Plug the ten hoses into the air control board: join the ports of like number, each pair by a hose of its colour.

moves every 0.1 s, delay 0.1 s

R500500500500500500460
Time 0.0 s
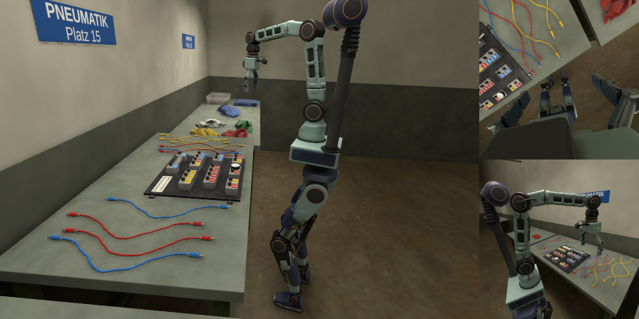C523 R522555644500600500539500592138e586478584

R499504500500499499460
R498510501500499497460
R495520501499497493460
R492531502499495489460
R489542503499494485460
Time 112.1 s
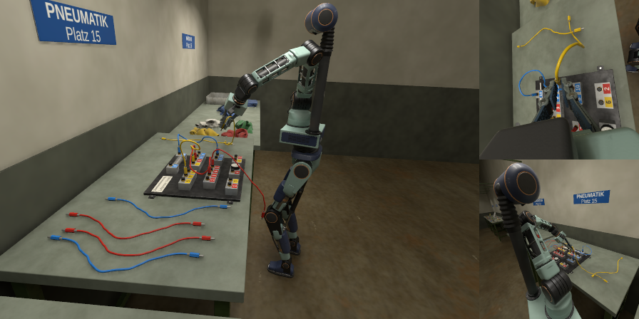C523 R492590573463579549593534515012e587501581

R532511468511489487500
R521525477510489487500
R513537485509489487500
R506543493507491489500
R501541498505493492500
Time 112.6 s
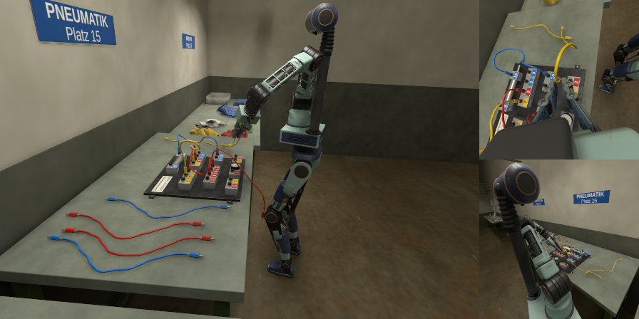C523 R505599560470577556593509537012e585509574

R500531500503496495500
R500521500501498497500
R500512499
R500507500
hold
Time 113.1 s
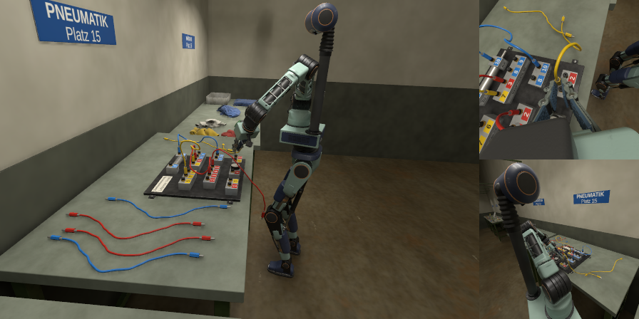C523 R505615559473577558590498544012e581517569

hold
hold
hold
R501503496
R501507494501500501500
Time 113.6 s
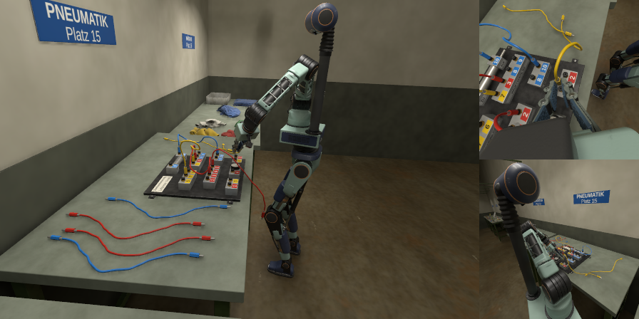C523 R505615559473577558590498544012e581517569

R501509495
R501508498
R500506500
R500507501
R500506500499500500500
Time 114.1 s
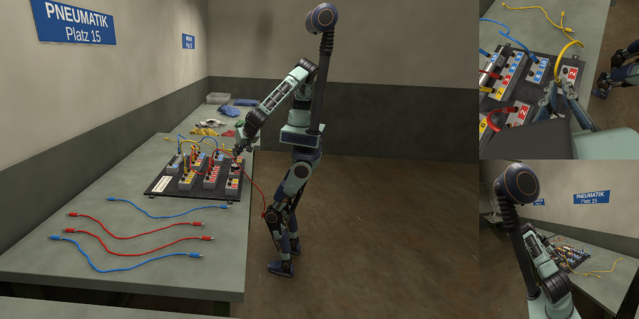C523 R505619557473576559590499544012e580521567

R500504500
R499504500499500499500
R499505500
hold
hold
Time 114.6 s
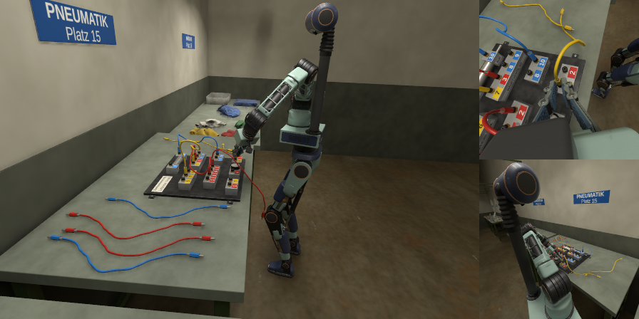C523 R505621558473577558590498543012e580521566

hold
R500508500
R499513500498500499500
R499515500
R499518500
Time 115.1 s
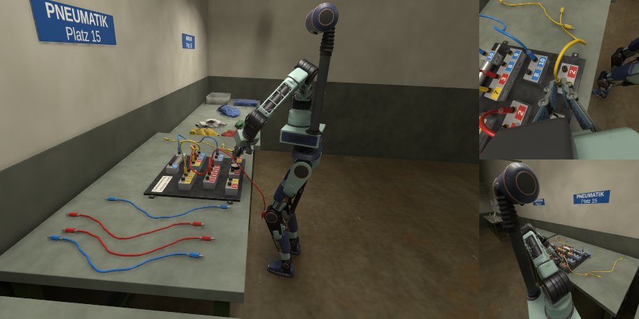C523 R505622558473577558590499543012e579522566

R499518500
R499517501
R499518501
R499517501
R499510500498499498500
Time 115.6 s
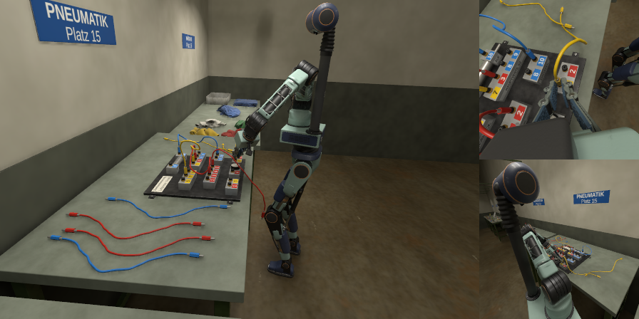C523 R505623557472576559590499543012e579523565

R500503500499500499500
R500499500500500499500
R500497500
R500496500
hold
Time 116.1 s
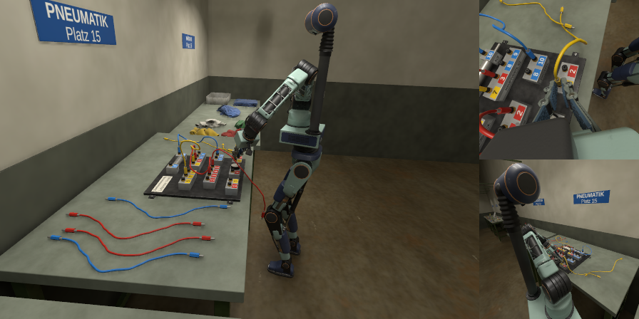C523 R505623557473576558590499543012e580523566

hold
R500496500501500500516
hold
R500498499
hold
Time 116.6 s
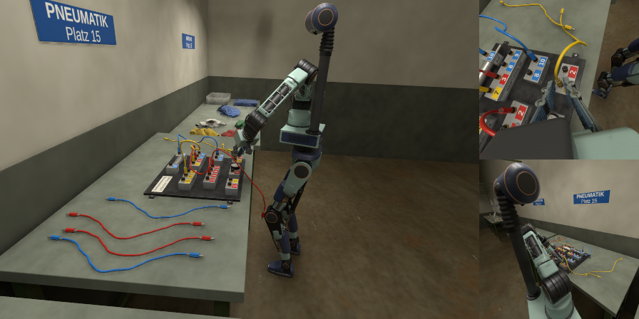C523 R505622557473576559590499543028e580522566

hold
hold
hold
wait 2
R502495497
R504487493
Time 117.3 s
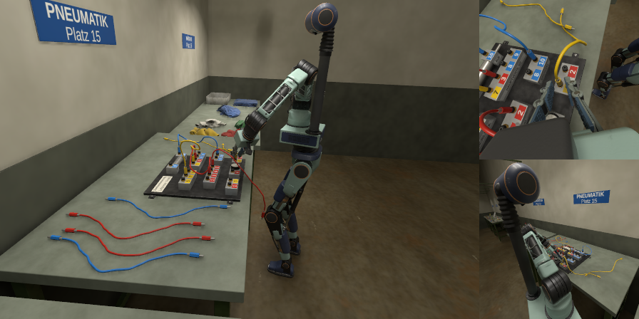C523 R506621557473576559590498543028e580522566

R505475489
R504466489
R499462497
R492464508
R481473523500500500500
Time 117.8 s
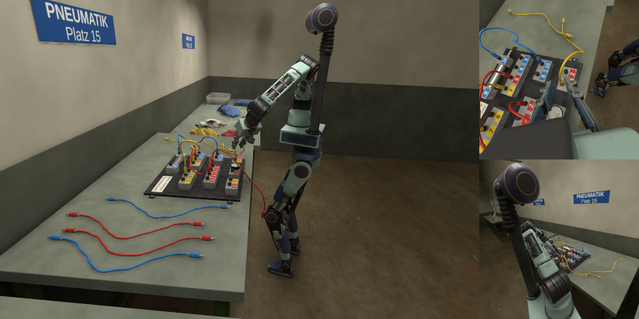C523 R506606554473576559590499544028e581517569

R471482535
R465487543
R464491544
R462491546
R463492546501498499500
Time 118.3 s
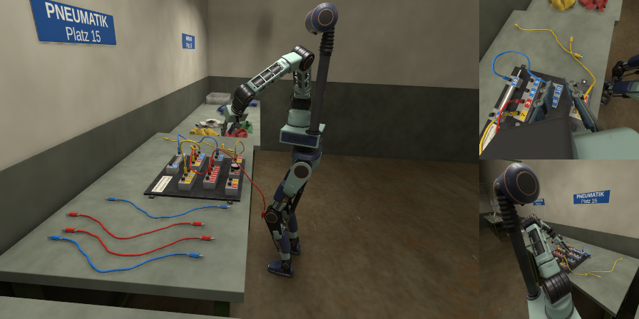C523 R490597575473576559590499544028e576508577

R465493544502494497500
R467495541503490495500
R471496537504485492500
R475497532506481489500
R477498530508478487500
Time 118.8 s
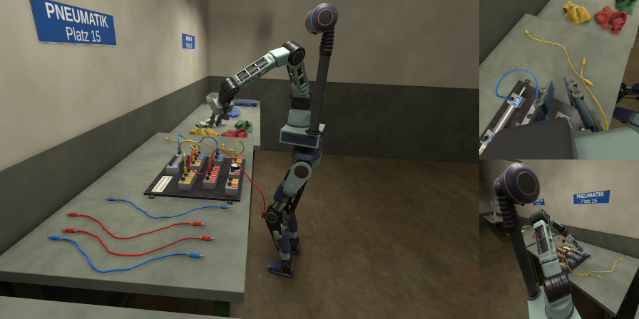C523 R471594600470576557577484562028e565501589

R476498530508476486500
R476498530508476487500
R477498531508476487500
R477498530509476487500
R476498530509476487500
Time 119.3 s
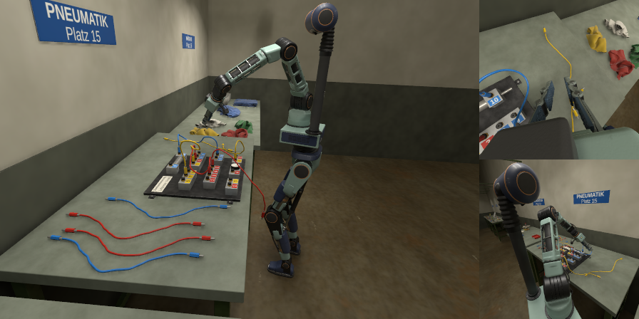C523 R460593615465576554540460582028e559498597

R476498530509476487500
R476498531510476487500
R477498530510475488500
R477498529510476488500
R477497530511476489500
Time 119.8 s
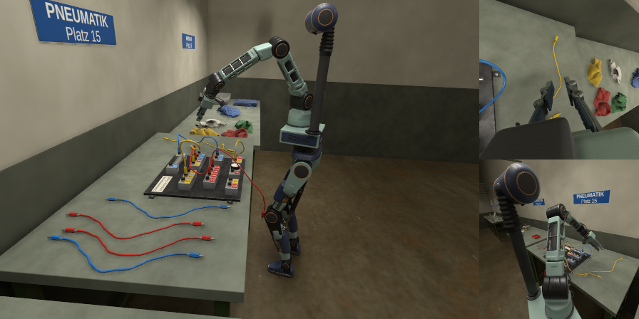C523 R446592634460576550484440578028e550496610

R477498530511476489500
R477498530511476489500
R476498530511476489500
R476498531512476489500
R477498531513476489500
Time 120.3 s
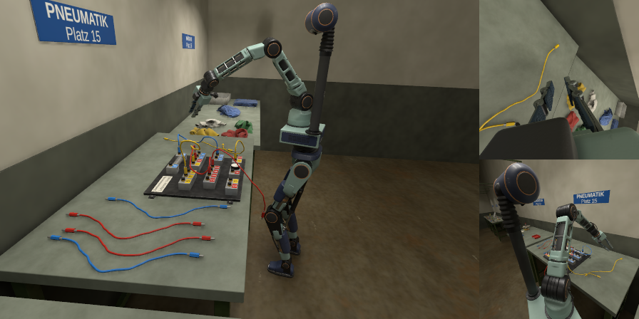C523 R433591651454576547441435547028e543497622

R477498529513476490500
R476498529512477490500
R476498530513477490500
R477498531514476491500
R477499531514475491500
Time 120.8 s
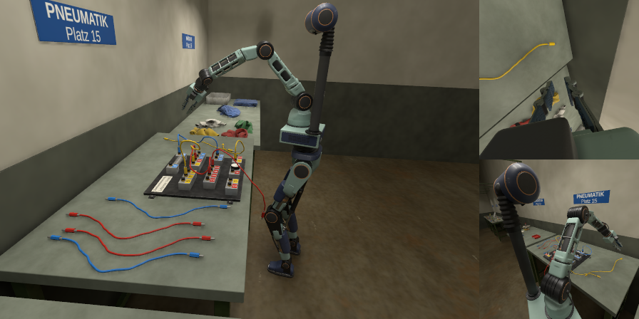C523 R422590666450575544418442505028e537500633

R477498530514476491500
R476498531514477491500
R475498530514477491500
R476499530515476492500
R476498530516476492500
